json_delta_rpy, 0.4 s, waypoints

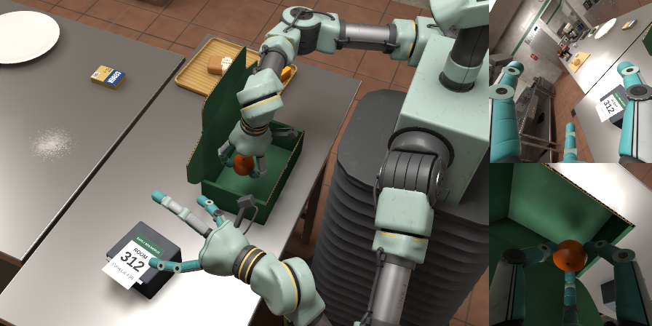R 400 174 1008, 15 -9 -99, 1 100 -9, 47, tips 0 -32 146, 27 15 146, -28 15 146. L 401 489 1189, 97 -20 -11, -22 -92 -31, 142, tips 0 82 147, 71 -41 147, -71 -41 147. Base. Camera 81 957 2019, 24 -59 -77, -91 -41 3

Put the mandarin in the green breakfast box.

{"right": {"position": {"x": 3.8, "y": -1.4, "z": -73.2}, "rotation": {"roll": -0.3, "pitch": 0.0, "yaw": 0.2}, "grip": 0.23, "thumb": {"thumb_x": 0.0, "thumb_y": 11.1, "thumb_z": -3.6}, "index": {"index_x": -14.1, "index_y": -7.9, "index_z": -5.4}, "middle": {"middle_x": 14.5, "middle_y": -7.8, "middle_z": -5.6}}, "left": {"position": {"x": 0.0, "y": -0.6, "z": 0.1}}, "base": {"forward": 0.3, "left": -0.4, "turn_left": 0.0}}
